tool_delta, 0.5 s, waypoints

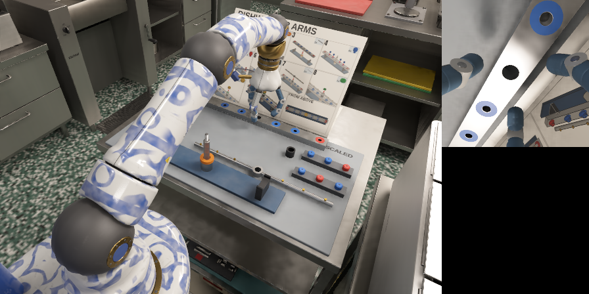R 138 550 752, -3 100 -7, 51 7 86, 66, tips 0 -41 147, 35 20 147, -35 20 147. Base. Camera 598, 2 68 73, 100 -3 0

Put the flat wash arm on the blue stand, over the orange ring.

R501502521499500501501t500500500i500500500m500500500 B500500500
